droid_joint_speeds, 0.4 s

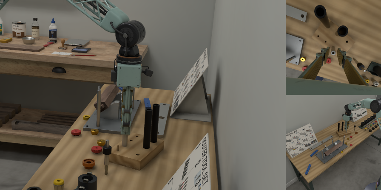R joints 34 40 81 0 59 -23, 759 -493 969, 0 0 -100, -20 -98 0, 36. Torso joints 13. Camera 386 -1909 1558, 28 91 -30, 96 -27 6

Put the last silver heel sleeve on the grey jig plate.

[0.00, 0.00, 0.00, 0.00, 0.00, 0.00, 1.00, 0.000]
